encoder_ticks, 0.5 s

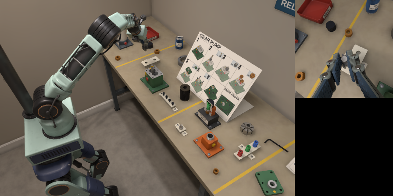R joints 4 47 56 91 -58 28 -155, 589 423 1037, 39 48 -79, 76 -64 -1, 15. Torso joints 382. Base. Camera 200 -762 1805, 21 67 -71, 93 -36 -6
2090,2587,2682,3089,1384,2366,280,15,382,0,0,2048

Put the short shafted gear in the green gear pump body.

2061,2501,2576,3174,1307,2224,442,0,382,0,0,2048
